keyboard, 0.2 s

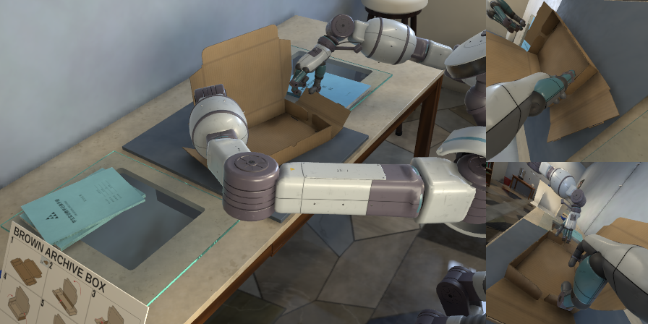R 164 969 1712, -23 96 -16, -76 -29 -58, 24, tips 24 27 133, 25 89 135, 9 55 93. L -132 1028 1459, -45 89 4, -63 -28 -72, 0, tips 84 -118 99, 33 -100 130, 7 -104 137. Base. Camera 1102, -2 59 81, 100 4 0

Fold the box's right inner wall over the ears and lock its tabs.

R> d30 r12 w5
